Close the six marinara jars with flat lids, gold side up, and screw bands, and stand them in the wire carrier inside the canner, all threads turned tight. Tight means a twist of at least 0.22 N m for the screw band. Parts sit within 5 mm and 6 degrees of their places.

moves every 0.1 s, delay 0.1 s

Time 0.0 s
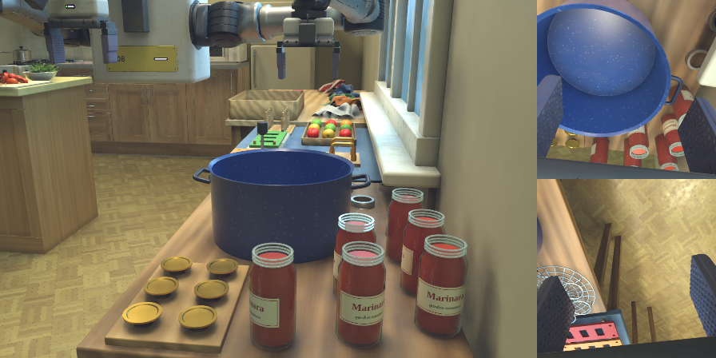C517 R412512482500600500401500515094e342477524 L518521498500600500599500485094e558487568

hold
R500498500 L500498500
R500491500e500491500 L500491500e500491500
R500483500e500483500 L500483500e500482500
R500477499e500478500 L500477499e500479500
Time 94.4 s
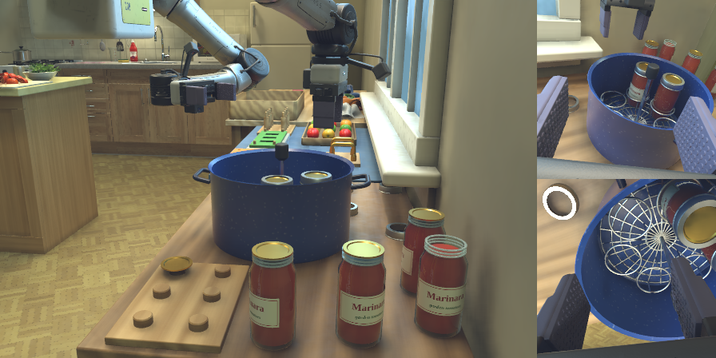C517 R529542488499600501470500404067e482473424 L473532528581500441441501419086e481524620

hold
hold
hold
hold
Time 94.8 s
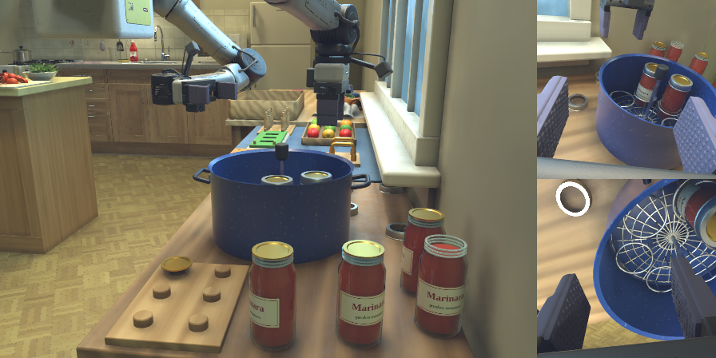C517 R529542488499600500471500404067e483472425 L472532527581500442442500419086e481524621

hold
hold
hold
hold
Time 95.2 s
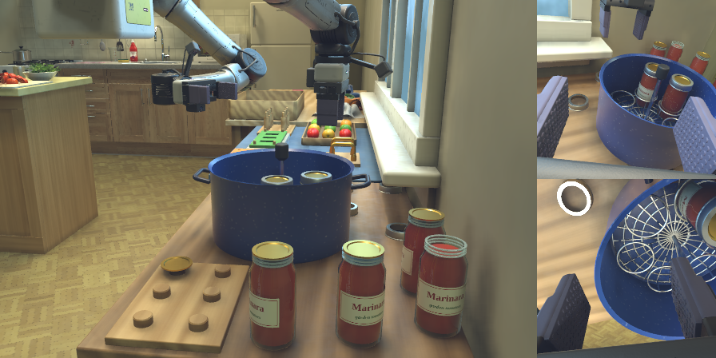C517 R529542488499600500471500404067e483472425 L472532527581500442442500419086e481524621

R504500515500497500503 L497501488500505500500
R508500531500493500500 L495503476500510500500
R513500545500483500500 L495506473500512500500
R515500553500473500500 L495510477500512500500
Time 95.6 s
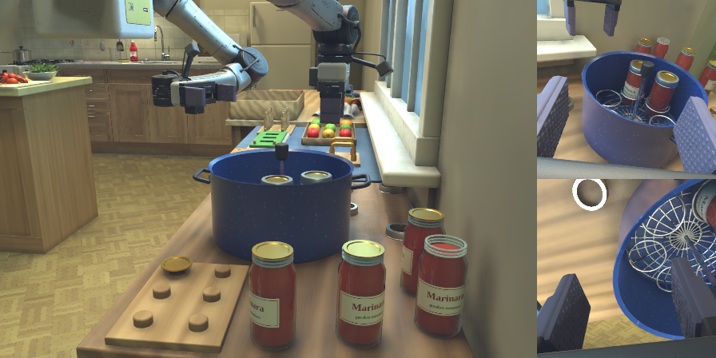C517 R532542500499600500484500401068e489474434 L471533519574500433433500426086e483523617

R515502558500467500500e526502550 L496515484500509500500e506496491
R514506557500465499500e524502553 L497516491500506500500
R514513554500465499500e518508552 L498510495
R513520550500466500500e513513551
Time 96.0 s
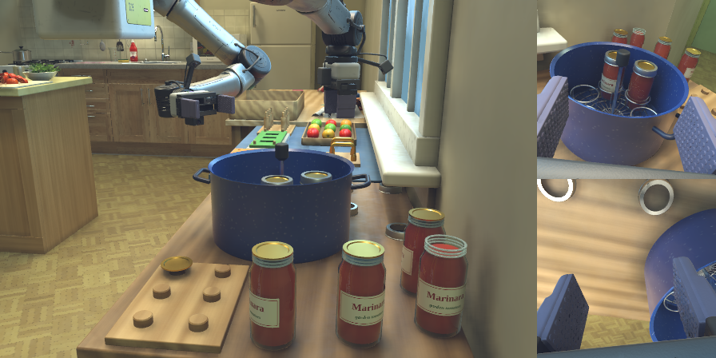C517 R539545524499600499535500406070e500476457 L469539514567499426426500433086e484523614

R511528544501467500500
R510535537501467499500
R509543530500466499500
R507550524500466499500
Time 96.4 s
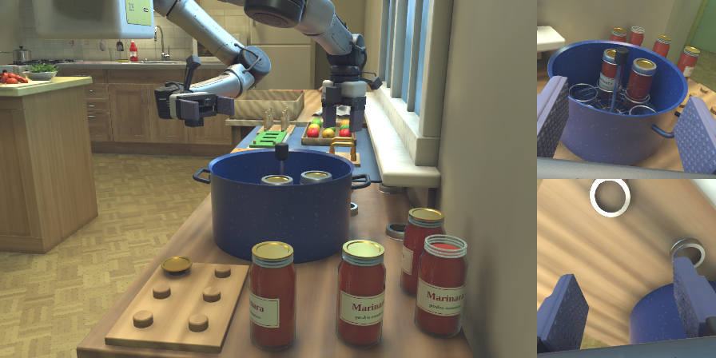C517 R544560542500600500576500435070e502486477 L469539514567500426426500433086e484523614

R504555517500469500500e491530537
R503556510500473500500
R502547505501483499500 L500501500
R501536501501492499500
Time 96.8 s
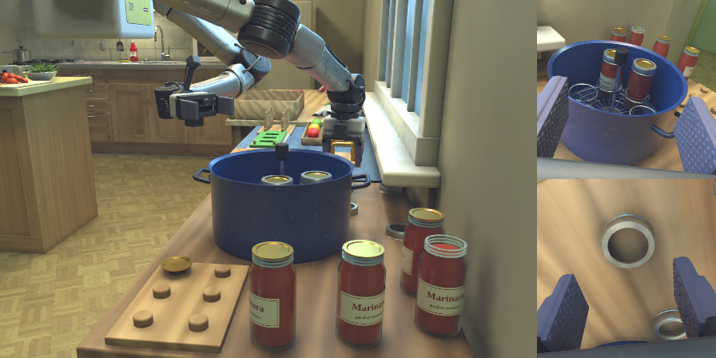C517 R545582548499600500595501469070e497499492 L469539514567500426426500433086e484523614

R501520498 L500500500
hold
hold
hold
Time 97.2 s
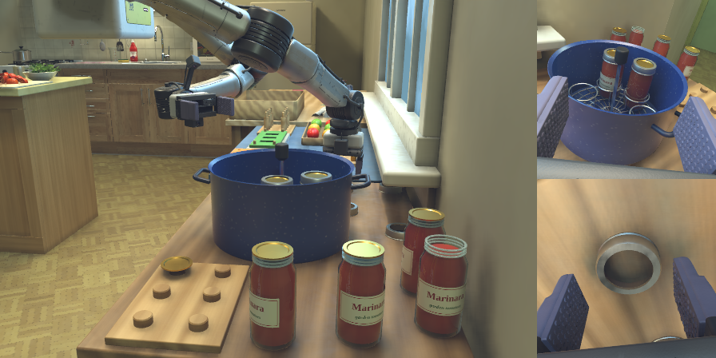C517 R545587547500600501596500471070e495503495 L469539514567500426426500433086e484523614

hold
hold
R500508499499500500500
R500515499
R499517500
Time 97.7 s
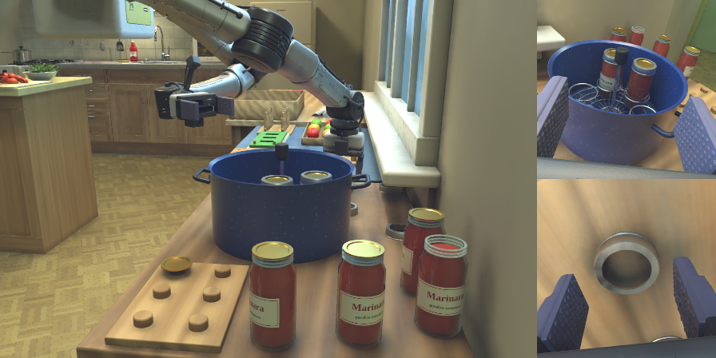C517 R545589547500600500596500471070e494505497 L469539514567500426426500433086e484523614

R499514500
R500510499
R501507499500500500460
R500503500500500500460
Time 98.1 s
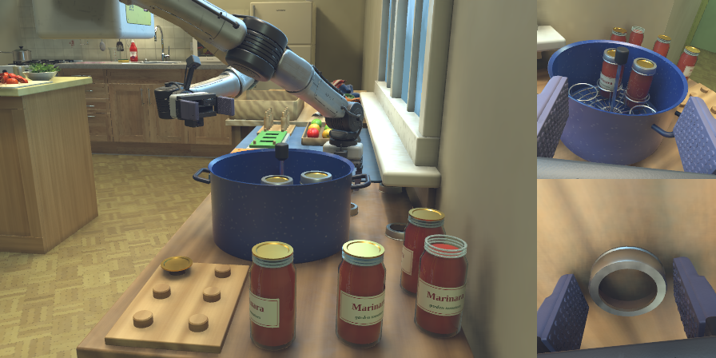C517 R545595547500600500596500471070e492508501 L469539514567500426426500433086e484523614

R500501501500500500460
R500500500500500500460
R500500500500500500490
R500500499500500500490
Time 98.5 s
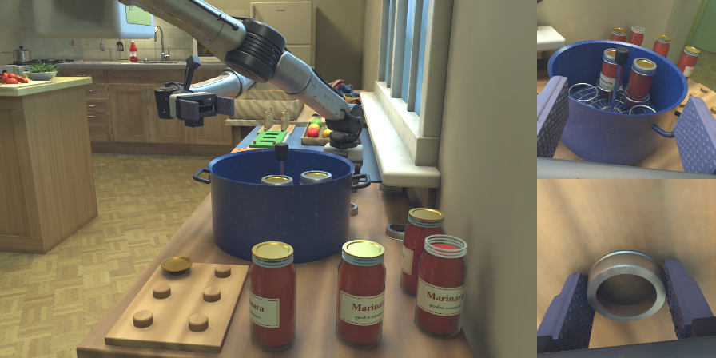C517 R545595547500600500596500471058e492508501 L469539514567500426426500433086e484523614

R500500500500500500490
hold
hold
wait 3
R500497500 L503500501500500500460
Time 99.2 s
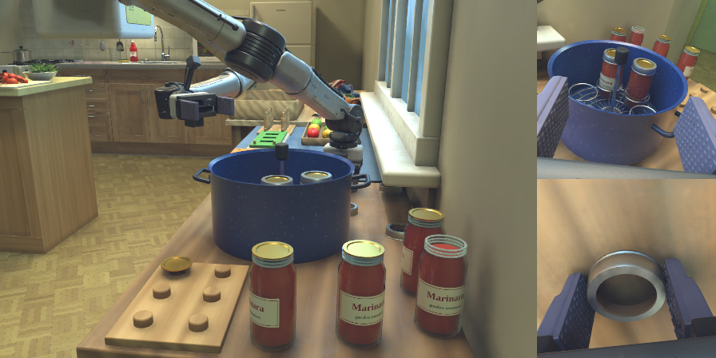C517 R545595547500600500596500471057e492508501 L469539514567500426426500433086e484523614

R500485499 L514500505500500501460
R500470497e515478475 L529500510501499502460
R501455493500498500500e519468465 L544500515502496503460
R499446487500496500500e518465458 L554501519503493505460
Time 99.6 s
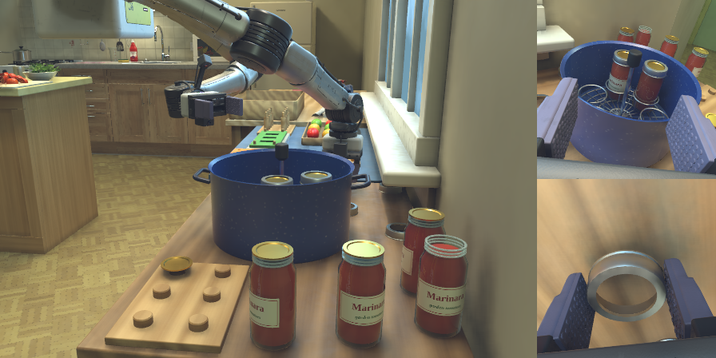C517 R545583545500600500596500472057e497500491 L481539518569503428428499431064e487517621

R496446478500495500500e514464454 L557502521504490507460
R494450470500493501500e508465451 L557501521504489508460
R492458460500491501500e503469448 L557502521504489508468
R491466453500491501500e498472447 L557502522504488507500
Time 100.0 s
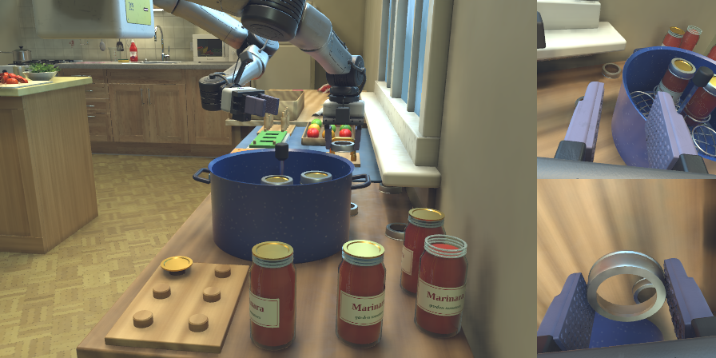C517 R543562533501600500598499482057e501485469 L506540527578515439439496421028e491506630

R491476447500491501500 L556502522504488507500
R492484443500491501500 L555503522505488508500
R493491441500491500500 L555507522505488508500e507483503
R495496441500492500500 L555513521504488507500e506488498
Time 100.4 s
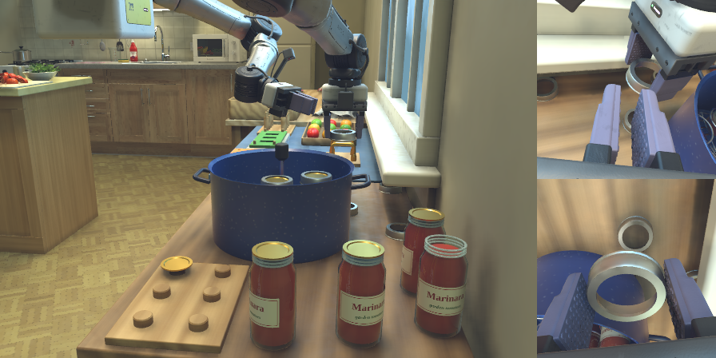C517 R539554509501600500600499496057e496477446 L531542537585528456455496411014e494498633

R498500441499492501500 L551521520504488507500e505495492
R500500441499491501500 L547530519504488507500
R503500440500491500500 L539540516504488507500
R505500440500491500500e479494470 L530548513504488507500
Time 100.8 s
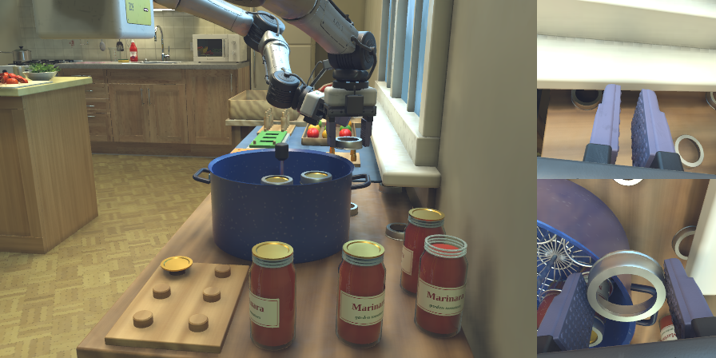C517 R539554483500600500600500509057e486475429 L552554545588539474473497404014e495499628

R508500441500492500500e482494476 L521554509503490506500
R512500442500492500500 L513555507503492504500
R514501443500491500500 L506548504502495502500
R515501443499491500500 L501536501501498501500
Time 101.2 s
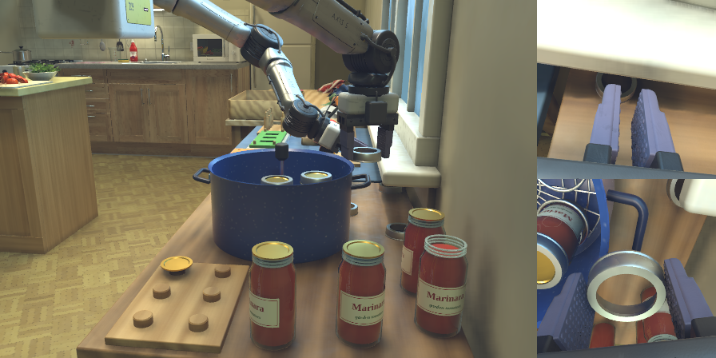C517 R543554457500600500598500522057e479474420 L560576549588545486485499401014e492510618

R518500444499492499500 L499520500
R520501445500492499500e497501498
R521502445500493500500
R521503448499495500500
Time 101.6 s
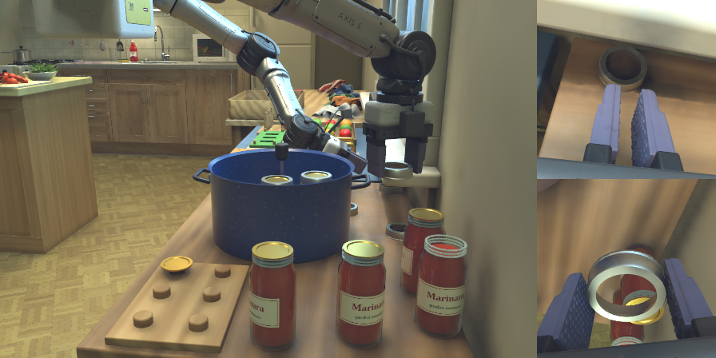C517 R552554432500600500594500533057e477476420 L559581549588546487485500401014e491513616

R517506458
R513508471
R507505485
hold
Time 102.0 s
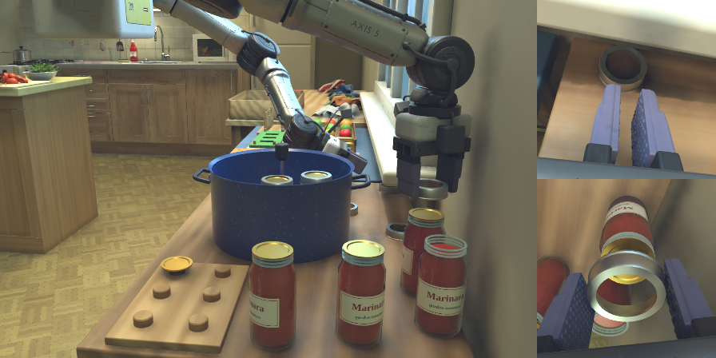C517 R557557418500600500594500535057e481481425 L559581549588546487485500401014e491513616

hold
hold
R501508501501500500500 L511504498
R500515502 L522507497
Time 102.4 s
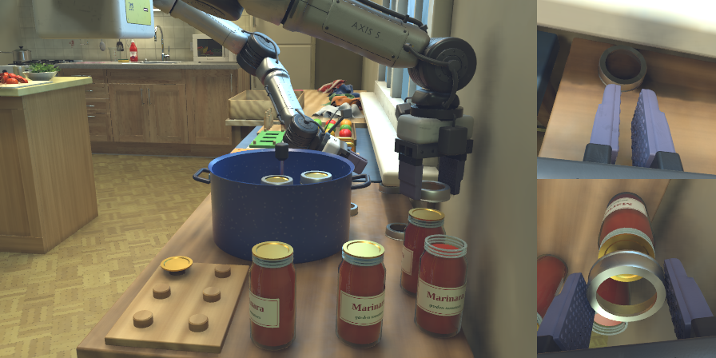C517 R557558418500600500594500535057e481482425 L561582548588546487485500401014e491513614

R500516502 L527508496
R500513500 L526509497
R500511500 L526509496
R500509500 L525508496
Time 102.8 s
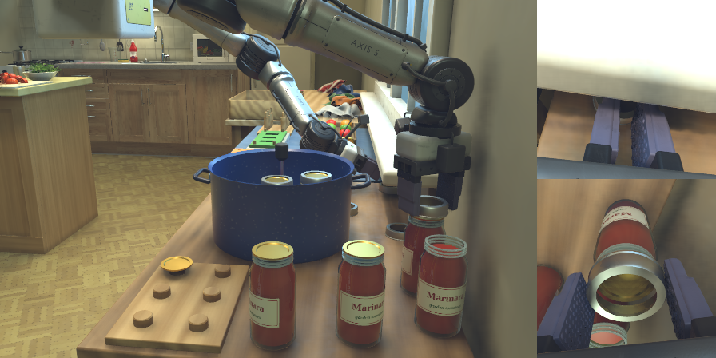C517 R557564419500600500594500535057e482486428 L573586547588546487485500401014e490515603

R500506500 L519508497
R500503500500502500500 L512508499
R500502500500515500500 L506507499
R499502500500530500500e501498500 L503505500500500500511
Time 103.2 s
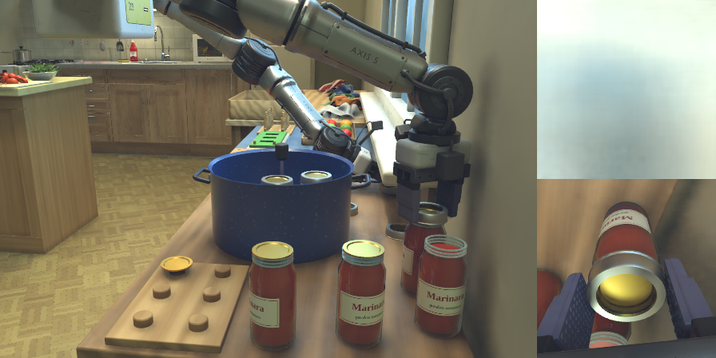C517 R557566419500600500597500526057e483487429 L579589546588546487485500401014e488518593

R497502501501542500500 L501503500
R496502501501550500500
R495502501500554500500e496498495
R494502502500555500500e499496495
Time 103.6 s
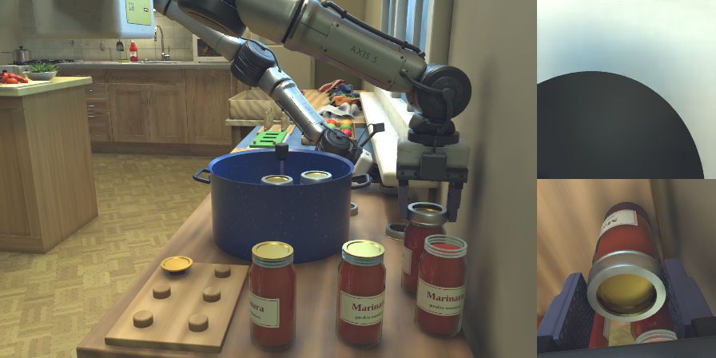C517 R556566419501600499590499457057e482486427 L580589546588545486485500401022e488518591

R495502502501555500500e501497497
R498502502501555500500e500499500 L497500500
R499502502501555500500 L490499497
R499502502501555500500 L481497493
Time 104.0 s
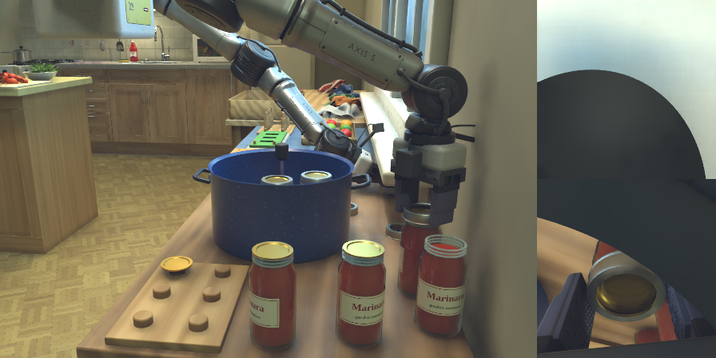C517 R555566419501600499529499404057e482484427 L578589545588546486485500401022e488518593

R499502502501555500500e502499502 L470497489e504497519
R499502502501555500500 L462498485
R500502502501555500500 L459500483
R500502501500555499500e503499501 L457501483
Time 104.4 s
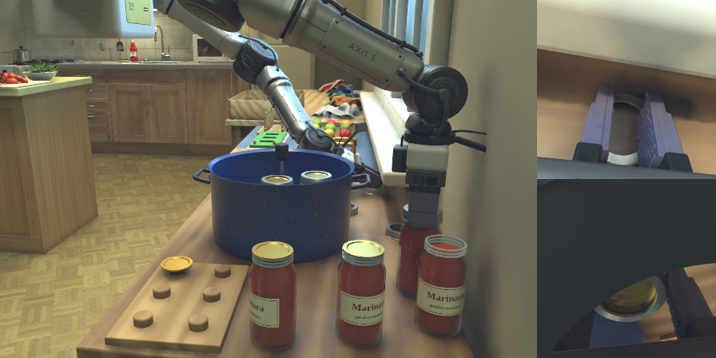C517 R555566419500600499449499414057e482484427 L562589539588546486485500401022e489518601

R500502501500555499500 L458500483
R500502501500555500500 L460500483
R500502501500555500500e501499502 L467502486
R500502500500553500500 L477503490500500500490
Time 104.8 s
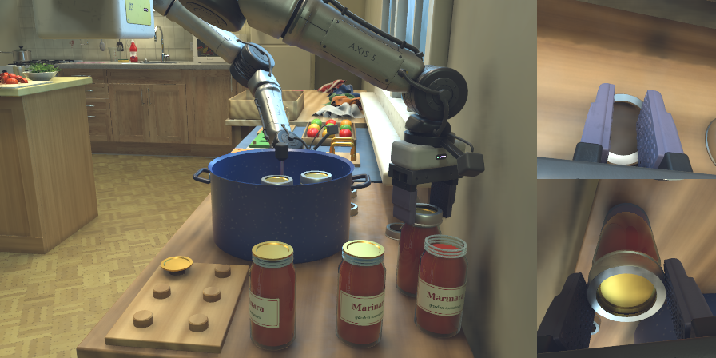C517 R555566419500600500402500480057e483483428 L545589532588546487485500401022e486521603

R500502500500547500500 L489502495
R500502500500537500500 L496501498
R499502500500521500500
R499502500
